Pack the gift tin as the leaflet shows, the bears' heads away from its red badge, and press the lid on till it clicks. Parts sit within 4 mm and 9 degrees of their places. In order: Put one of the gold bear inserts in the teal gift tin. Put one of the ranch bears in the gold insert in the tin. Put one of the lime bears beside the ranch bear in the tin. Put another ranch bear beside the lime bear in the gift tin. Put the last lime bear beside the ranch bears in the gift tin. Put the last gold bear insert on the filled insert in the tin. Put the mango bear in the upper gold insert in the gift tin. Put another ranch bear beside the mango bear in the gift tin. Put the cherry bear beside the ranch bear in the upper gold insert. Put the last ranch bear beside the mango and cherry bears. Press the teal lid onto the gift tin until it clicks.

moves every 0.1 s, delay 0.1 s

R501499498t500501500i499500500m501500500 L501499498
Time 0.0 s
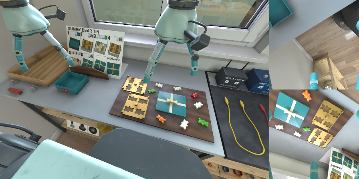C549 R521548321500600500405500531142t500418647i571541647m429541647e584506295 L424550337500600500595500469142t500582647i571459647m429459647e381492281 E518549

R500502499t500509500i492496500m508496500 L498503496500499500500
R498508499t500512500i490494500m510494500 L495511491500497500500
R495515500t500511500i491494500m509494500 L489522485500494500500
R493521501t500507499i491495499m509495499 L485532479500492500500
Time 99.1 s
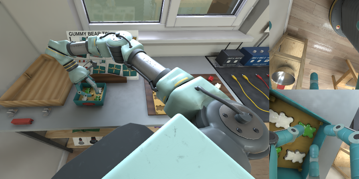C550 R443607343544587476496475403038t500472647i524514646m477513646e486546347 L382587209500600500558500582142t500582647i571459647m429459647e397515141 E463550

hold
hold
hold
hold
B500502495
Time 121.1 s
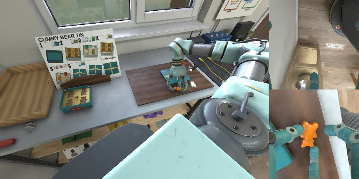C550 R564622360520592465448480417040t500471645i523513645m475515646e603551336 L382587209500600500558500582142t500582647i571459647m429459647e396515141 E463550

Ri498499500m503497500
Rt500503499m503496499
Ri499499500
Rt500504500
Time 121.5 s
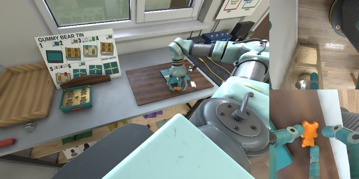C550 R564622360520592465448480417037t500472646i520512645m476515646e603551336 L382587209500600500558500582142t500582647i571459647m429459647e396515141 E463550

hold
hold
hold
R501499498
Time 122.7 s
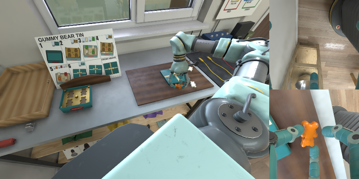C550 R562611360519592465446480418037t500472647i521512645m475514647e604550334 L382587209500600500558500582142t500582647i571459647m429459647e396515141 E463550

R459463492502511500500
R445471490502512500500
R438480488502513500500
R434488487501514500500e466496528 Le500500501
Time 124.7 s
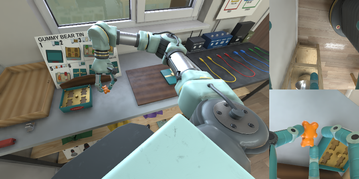C550 R453600341490593465404482480037t500472647i520511645m475514647e529557362 L382587209500600500558500582142t500582647i571459647m429459647e397515141 E463550

R434508488499514501500
R434510487499514502500
R435512487499514502500
R437514488498513502500
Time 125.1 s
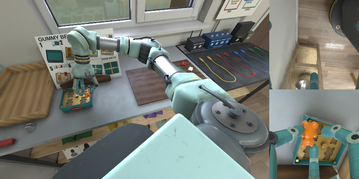C550 R430603336483592466402481497037t500472647i520511645m475514647e509561357 L382587209500600500558500582142t500582647i571459647m429459647e397515141 E463550

R440514489498513501500
R449512491498511501500
R460510492499509501500
R477506496
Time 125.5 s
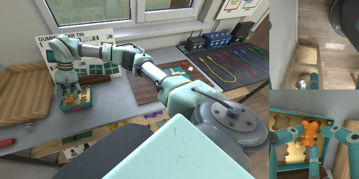C550 R411608333479591466402481510037t500472647i520511645m475514647e494564350 L382587209500600500558500582142t500582647i571459647m429459647e397515141 E463550

R490502498
hold
hold
hold
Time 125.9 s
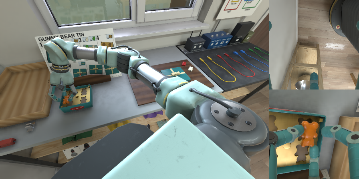C550 R408609333477591466403480512037t500472647i520511645m475514647e492564348 L382587209500600500558500582142t500582647i571459647m429459647e397515141 E463550

hold
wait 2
R503498500
hold
hold
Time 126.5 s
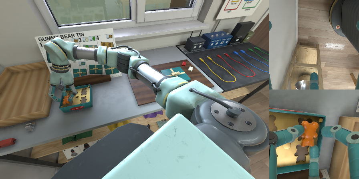C550 R408609333477591466403480512037t500472647i520511645m475514647e492564349 L382587209500600500558500582142t500582647i571459647m429459647e397515141 E463550

hold
hold
R501505500500499500500
R500510499500498501500
R500514499
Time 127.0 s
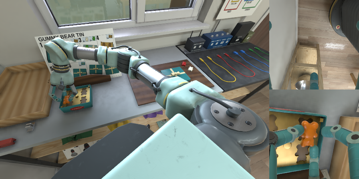C550 R408610333477591466403480511037t500472647i520511645m475514647e492565348 L382587209500600500558500582142t500582647i571459647m429459647e397515141 E463550

R500513499
R501511500
R502509500
R502506500
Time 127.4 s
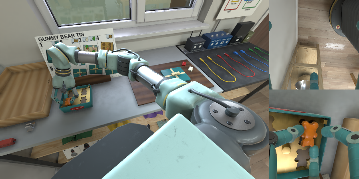C550 R408615333477591466403479510037t500472647i520511645m475514647e492568348 L382587209500600500558500582142t500582647i571459647m429459647e397515141 E463550

R502503500t500502499m502497499
Rt500501500m501499500
Rt500499500i501500500m499500500
R501500500t500497500i502501500m498501500
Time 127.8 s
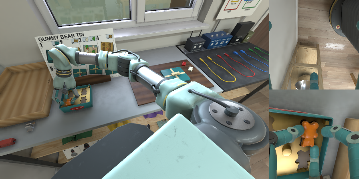C550 R408615333477591466403479510037t500472646i520511645m475515647e492568348 L382587209500600500558500582142t500582647i571459647m429459647e397515141 E463550

Rt500496500i504502500m496501500
Rt500495500i504502500m495501500
hold
Rt500495501m495501501
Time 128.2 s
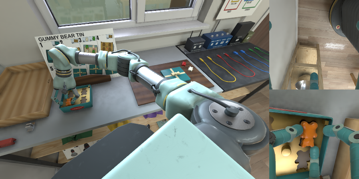C550 R408615333477591466403479510043t500469646i524513645m473516646e492568348 L382587209500600500558500582142t500582647i571459647m429459647e397515141 E463550

Rm495501501
hold
Rt500496501m495501501
hold
Rm495501501
Rt500496502
Rm495502501
R502500500
R502499500m496501501
R502496500
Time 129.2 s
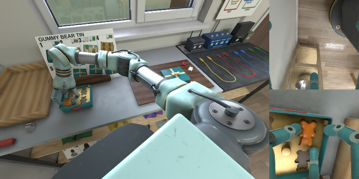C550 R408615333477591466403479510048t500467647i524513645m469517647e492568348 L382587209500600500558500582142t500582647i571459647m429459647e397515141 E463550

R502492500
R502488500
R502483499500500500500t500502499i502502500m502499500
R508482501500499500500t500501499i505503501m503500499
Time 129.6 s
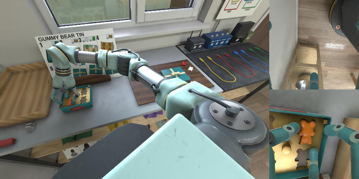C550 R408613333477591466403479510051t500464648i524513645m467518648e492566348 L382587209500600500558500582142t500582647i571459647m429459647e397515141 E463550

R520482503501496500500t500501499i505503501
R537485507502493500500
R553489511502490499500
R564493514502488499500i501501500
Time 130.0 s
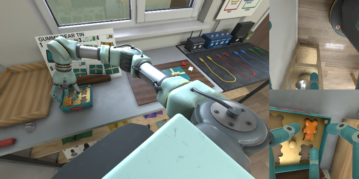C550 R415607334479592466402479505052t500465647i529516646m470518647e500563353 L382587209500600500558499582142t500582647i571459647m429459647e397515141 E463550

R569495514502487499500
R571496514502486499500
R571497514502486499500
R571498514502486499500
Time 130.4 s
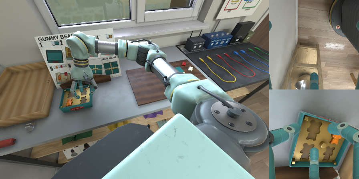C550 R438606339485593466402480490053t500465647i530517646m470518647e519561360 L382587209500600500558500582142t500582647i571459647m429459647e397515141 E463550

R570498514501486499500
R570498514501486499500
R570498514501486499500
R571498515501487499500
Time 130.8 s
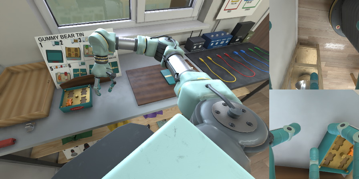C550 R462606344491594466405481474053t500465647i530517646m470518647e540558362 L382587209500600500558500582142t500582647i571459647m429459647e397515141 E463550

R571499515501487499500
R571499514500487499500
R570499514500486499500
R570499514500486498500
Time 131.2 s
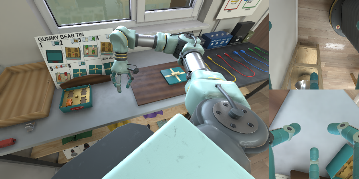C550 R485606350496594466410482459053t500465647i530517646m470518647e560555360 L382587209500600500558500582142t500582647i571459647m429459647e397515141 E463550

R570499514500486498500
R570498514500486499500
R570499514500486499500
R570499514500486499500
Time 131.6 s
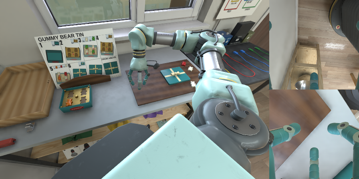C550 R506606354502594466417483447053t500465647i530517646m470518647e573552356 L382587209500600500558500582142t500582647i571459647m429459647e396515141 E463550

R569500514500487499500
R569500514500487499500
R569502513499486499500
R570502513499486499500
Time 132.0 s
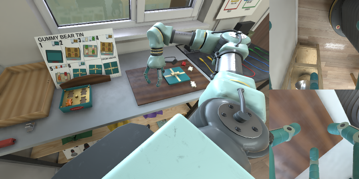C550 R533606360509594467427483433053t500465647i530517646m470518647e591549345 L382587209500600500558500582142t500582647i571459647m429459647e396515141 E463550

R570504514499486499500
R569504514499486498500
R569506514498486498500
R569506513498486498500
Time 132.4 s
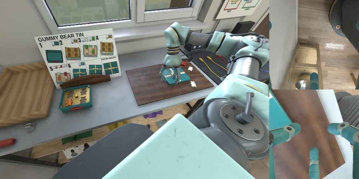C550 R556608365515593467439483423053t500465647i530517646m470518647e601549337 L382587209500600500558500582142t500582647i571459647m429459647e396515141 E463550

R569506513498486499500
R569506513498486499500
R568506513498487499500
R561506512498488499500
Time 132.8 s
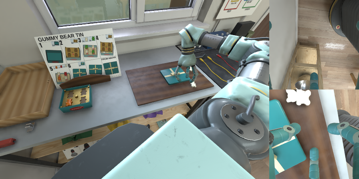C550 R580610370521592467452481415053t500465647i530517646m470518647e607550331 L382587209500600500558500582142t500582647i571459647m429459647e396515141 E463550

R550505510499490499500
R535502506499493499500
R519500503500496499500
R507499500500498499500
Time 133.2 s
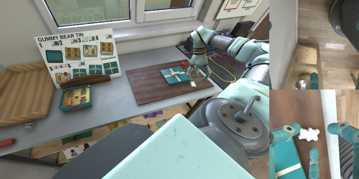C550 R596612374525591468461479410053t500465647i530517646m470518647e609550328 L382587209500600500558500582142t500582647i571459647m429459647e396515141 E463550

hold
hold
hold
hold
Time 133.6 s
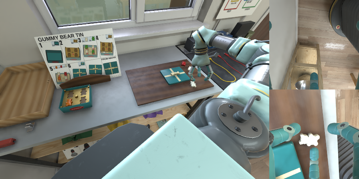C550 R597612374526591468462480410053t500465647i530517646m470518647e609550328 L382587209500600500558500582142t500582647i571459647m429459647e396515141 E463550

R499499499
hold
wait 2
R495501496
R492505493
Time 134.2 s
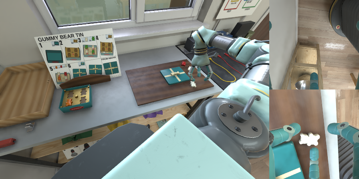C550 R597612374526591468462480410053t500465647i530517646m470518647e609550328 L382587209500600500558500582142t500582647i571459647m429459647e396515141 E463550

R490511492
R490515492
R493516494
R496514496
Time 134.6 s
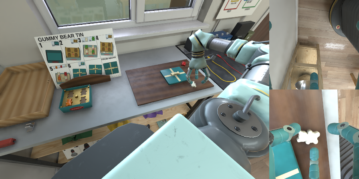C550 R594616372526591468462480410053t500465647i530517646m470518647e609550328 L382587209500600500558500582142t500582647i571459647m429459647e396515141 E463550

R499511498
R500508499
R501505499
R500503499t500504500i497498500m504498500
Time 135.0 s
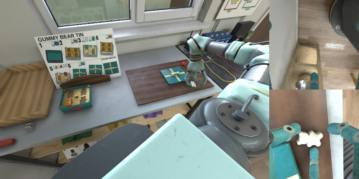C550 R593621371526591468462480410053t500466647i530517646m470518647e609550329 L382587209500600500558500582142t500582647i571459647m429459647e396515141 E463550

Rt500508500i494496500m507496500
R500502499t500504499i496498499m504497499
R501501499t500504499i495497499m505497499
Rt500503499i495497499m505496498
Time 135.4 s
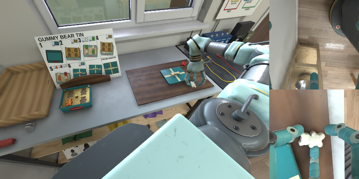C550 R593621371526591469462480410041t500472646i525514646m475516646e609550329 L382587209500600500558500582142t500582647i571459647m429459647e396515142 E463550

Rm504496499
hold
hold
hold
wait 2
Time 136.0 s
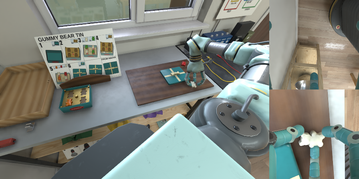C550 R593621371526591469462480410037t500472646i520512645m476515646e609550329 L382587209500600500558500582142t500582647i571459647m429459647e396515141 E463550

hold
R501498498
R501495498
R501491498
R500488499
R500483499
